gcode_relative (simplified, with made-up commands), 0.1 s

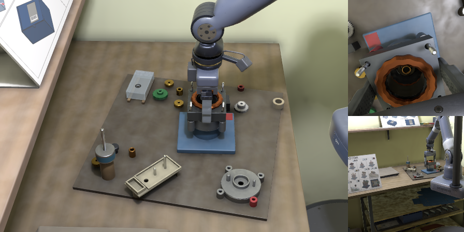R 444 -193 106, 0 1 -100, 37 93 0, 90. Camera 823 742 942, -23 -72 -65, -95 32 -2

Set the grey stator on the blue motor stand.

G91 G1 X0.3 Y0.7 Z-1.5 A0.0 B0.0 C0.0 S79.8
